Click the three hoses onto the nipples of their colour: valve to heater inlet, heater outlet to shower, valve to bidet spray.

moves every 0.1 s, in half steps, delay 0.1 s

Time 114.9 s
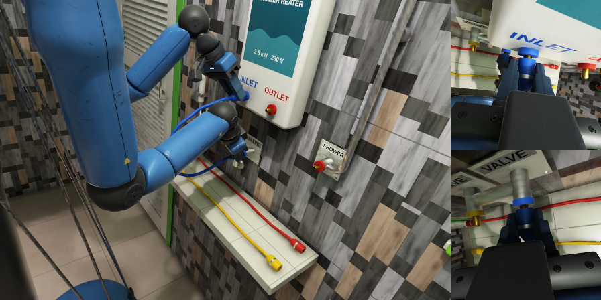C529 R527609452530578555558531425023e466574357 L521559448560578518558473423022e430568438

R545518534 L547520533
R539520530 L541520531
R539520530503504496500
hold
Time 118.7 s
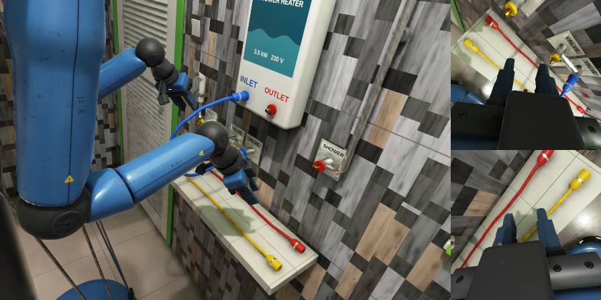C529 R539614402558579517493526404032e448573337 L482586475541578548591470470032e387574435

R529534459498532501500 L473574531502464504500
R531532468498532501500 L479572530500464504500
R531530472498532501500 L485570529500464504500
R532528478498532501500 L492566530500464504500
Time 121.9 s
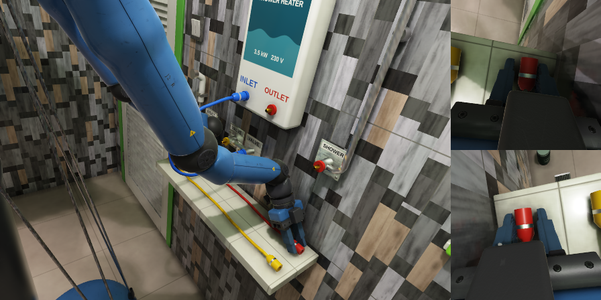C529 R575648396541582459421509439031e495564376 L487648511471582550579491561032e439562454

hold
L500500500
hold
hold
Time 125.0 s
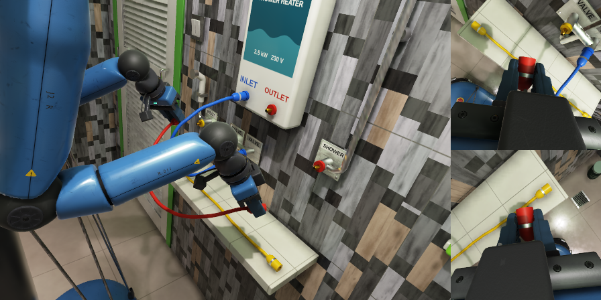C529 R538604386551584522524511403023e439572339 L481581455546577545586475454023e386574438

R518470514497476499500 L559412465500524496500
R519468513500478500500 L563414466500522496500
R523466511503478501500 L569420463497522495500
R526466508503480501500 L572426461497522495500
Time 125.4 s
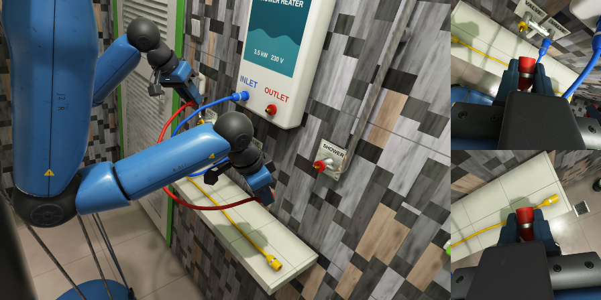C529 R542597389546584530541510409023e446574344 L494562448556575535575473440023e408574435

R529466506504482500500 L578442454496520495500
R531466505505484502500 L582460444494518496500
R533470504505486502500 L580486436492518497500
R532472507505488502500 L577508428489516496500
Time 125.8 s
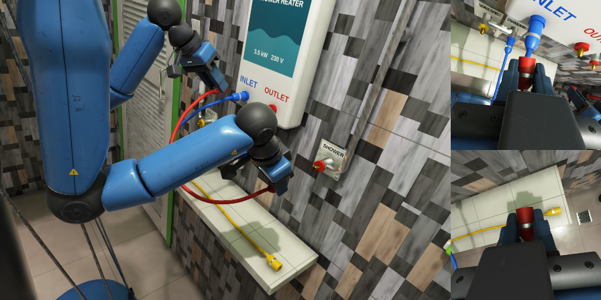C529 R549590390541583539553513416023e457575348 L511551437562574524564468430023e427570431

R528476509504490500500 L570528423490512498500
R528480507504492500500 L562542424490510498500
R520486506504494500500 L546542438491508500500
R513490505 L530534457493506499500
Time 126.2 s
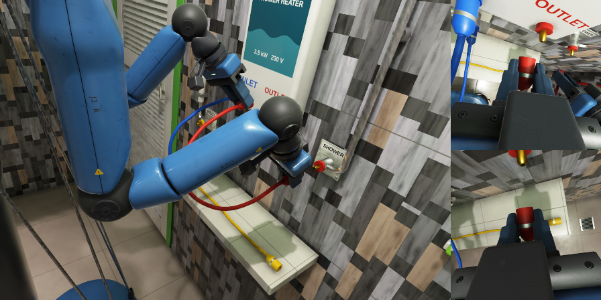C529 R556585392537581545559517421023e465575350 L526558421565575513558463427023e432568427

R507496501 L516520477496504500500
R503498501
hold
hold
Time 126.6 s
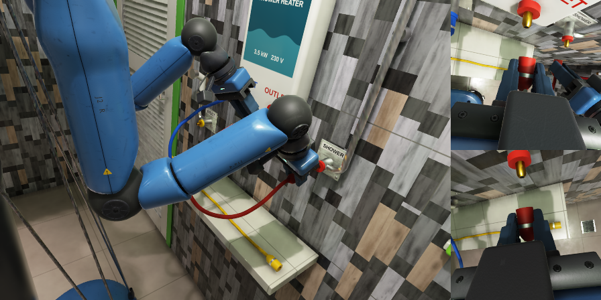C529 R557585392537581546559517421023e467575351 L529561416565576509556461427023e432567427

R518486505500498500500 L506490522
R536476510 L514484540
R535482514501500502500 L520488537
R527496516 L521498525
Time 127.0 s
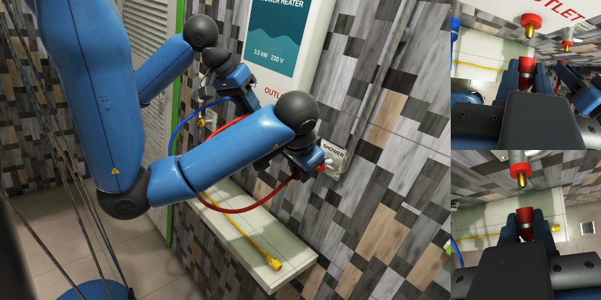C529 R562581394537581546560517422023e474574352 L531559421565576509556461427023e434567429

R521500517 L519498517
R516498515 L518498514
R514496511 L514498511
R514498511 L514500511
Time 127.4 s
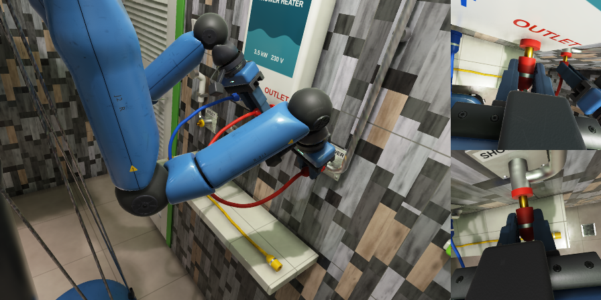C529 R566581397536581546560518422023e478573354 L536559425565576509556461427023e437565430

R511500508 L511500510
hold
R507500506501500497500
hold
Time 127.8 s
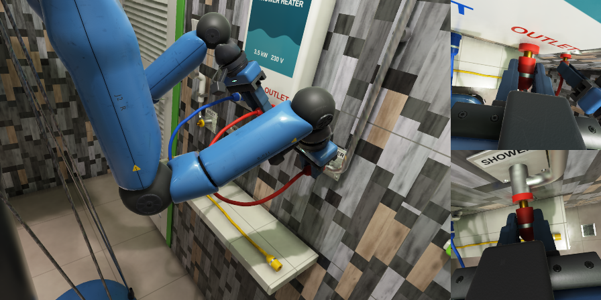C529 R567581398536581546560518422023e479573354 L536559426564576509556461427023e438565430

hold
R518504514 L518504514501498497500
R526506523503500496500 L528506522
R529510524 L533510524503496496500
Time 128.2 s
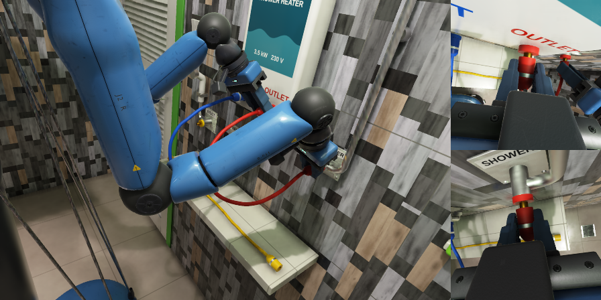C529 R568581398536581546560518422023e480573354 L537559426565576509556461427023e439565431

R535514528503502496500 L540514528
R540516532 L546516531502496495500
R542518533503500496500 L549518532
R539520530 L543518530
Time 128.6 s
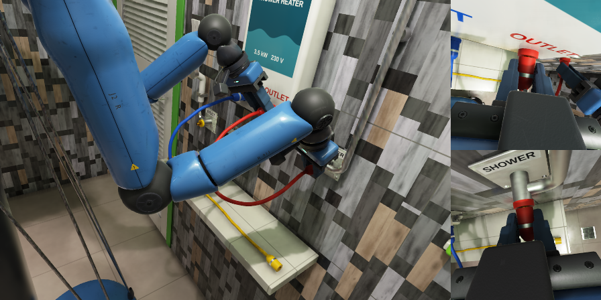C529 R569581399538580546559517421023e482572355 L538559427566575511556461427023e440564431

hold
hold
R525514521502500499500 L532514520499498498500
R514508511 L519508513500500500500
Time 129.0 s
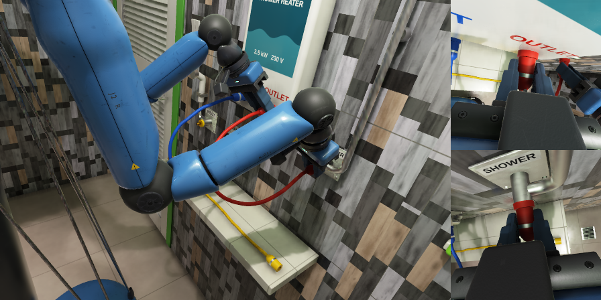C529 R569581399537580546560517422023e482572355 L538559427566575510556461427023e439564431

R502502504501498502500 L507502506500500500500
R495496498499498503500 L497498499498500501500
R493496499 L496496500
hold
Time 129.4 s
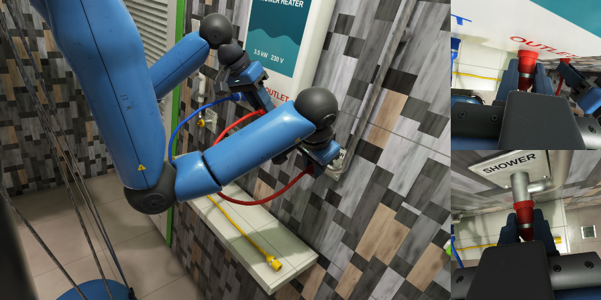C529 R569581399536581546560518422023e480573355 L538559427564576509556461427023e439565431

hold
R498498501502500499515 L502498504501498497515
R500500504 L503500505
hold
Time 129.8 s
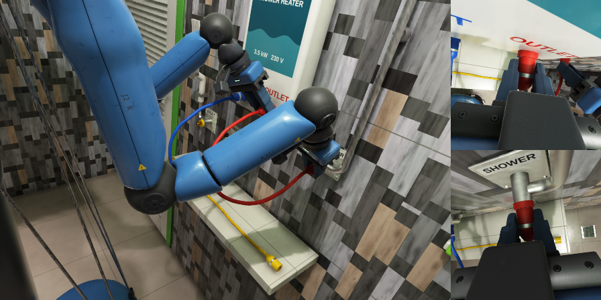C529 R569581399536581546560518422024e480573354 L538559427565576509556461427023e439565431

L502500504
hold
hold
hold
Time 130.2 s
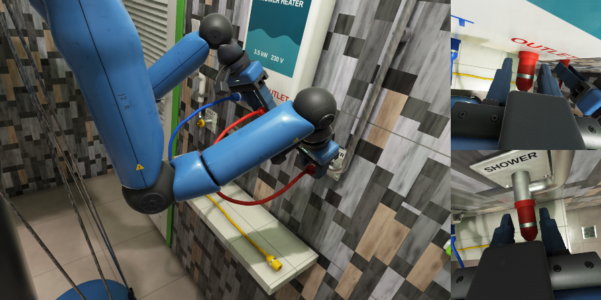C529 R569581399536581547560518422038e480573354 L538559427565575509556461427038e438565431

hold
hold
hold
R502484490500502500496 L491484504500500500496
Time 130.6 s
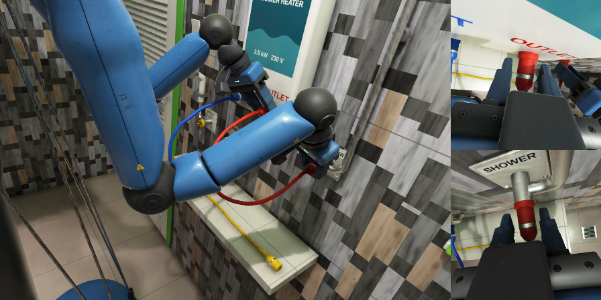C529 R569581399536581547560518422038e480573354 L538559427565575510556461427038e438565430

R505468478500504500500 L480468509
R512460455500512500500 L464454522502500499500
R519464433501522502500 L449446533504500498500
R528484423501530502500 L442456541504500500500
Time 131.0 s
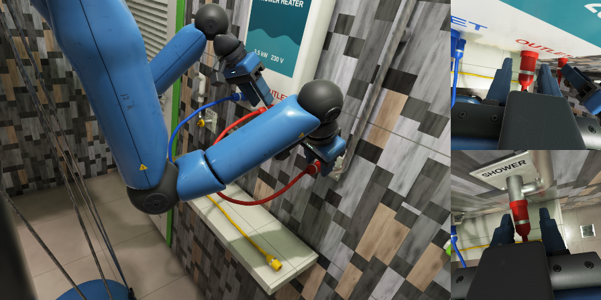C529 R571575392539581544554518418034e483572353 L532551431566575510556461427033e439565432

R534510418502534499500 L439476544506498504500
R536534421500536500500 L441494548506494504500
R534546431500538500500 L445506548506492504500
R529558440500538500500 L445518548504488505500
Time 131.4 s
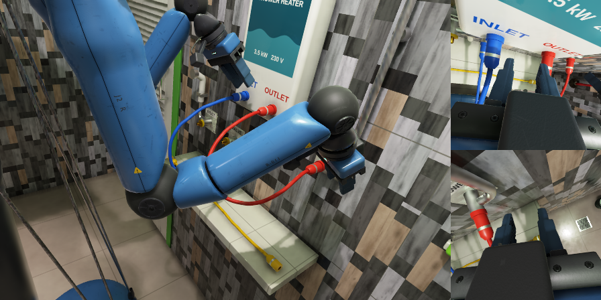C529 R578578375549581534531520407034e481573350 L519547440565575515558464427034e433567435

R526566448497538499500 L444526546504484503500
R522570454496538500500 L443532547504482503500
R518576458496538500500 L444538546504480503500
R518578463495538498500 L444542546502476504500
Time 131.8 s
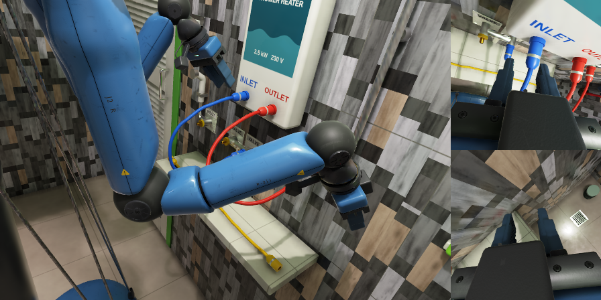C529 R584593363556581517504518402034e476574350 L507553451561576524567468433034e421572437

R515582466496538500500 L444548546502474504500
R512584470496538500500 L445558548503472505500
R509582472496536500500 L447564547503470505500
R503578474496536500500 L448570545502466504500
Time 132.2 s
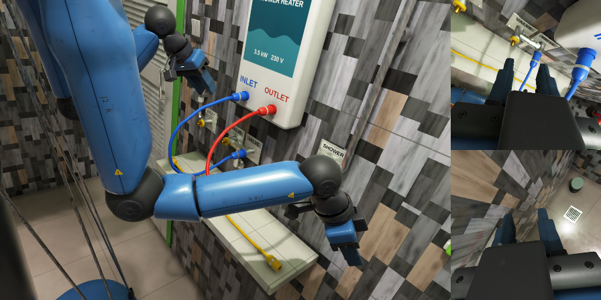C529 R587611356558581498476515404034e474574350 L495564461552577536580471448034e405574437

R500574478496534500500 L448578545500464504500
R496566482496530502500 L452582543501464506500
R492558484498528501500 L457584540501464506500
R489552490498526501500 L463584538501462506500
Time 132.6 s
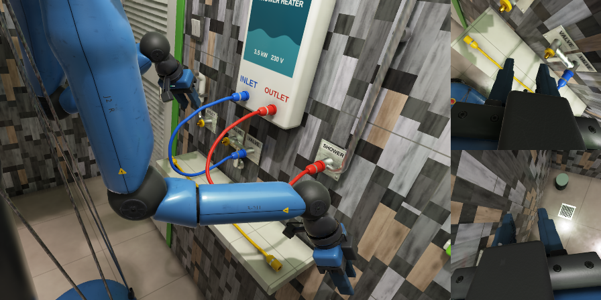C529 R587626351555581482453513413034e475574351 L484582471537579549592474471034e392575436

R484548494498524501500 L465582534500462504500
R480540500498522501500 L470580530500464504500
R478534506498520501500 L472578529501464506500
R476528514498518501500 L475574527501464506500
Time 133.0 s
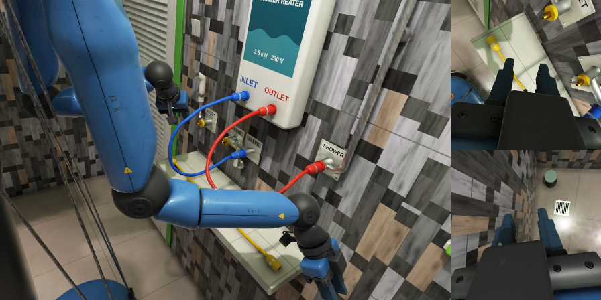C529 R583636350551581471438511422034e476573352 L477600478519580557598478498034e390575436

R471522523499516503500 L476570525499464507500
R465516530499516503500 L480566523497464508500
R463510538498514501500 L485564520496464506500
R456506547498512501500 L489562519496462506500
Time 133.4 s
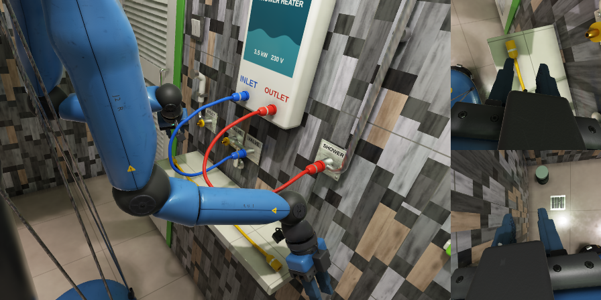C529 R576641355546582464428510431034e475574354 L472616484498581559595484525034e396575436

R451500556501512502500 L491560518497464508500
R446498568501510502500 L495560518496466506500
R441496577500508500500 L497562517495470504500
R437498578498506501500 L501560515497476504500
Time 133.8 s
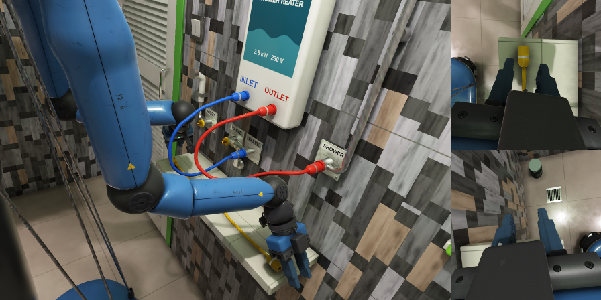C529 R565641369542582461423509437034e472574356 L471629488479581554585489551034e407574439

R439498577499504503500 L504554514497484504500
R452498562501504502500 L505538511498492501500
R469498541 L505524506500496500500
R485500520
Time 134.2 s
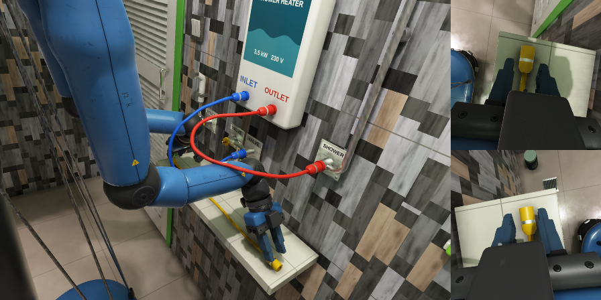C529 R554641384541581459421509439034e470574358 L471640491471582550580491560034e414573441

hold
R500500500 L499500498
hold
R501500497 L499500503
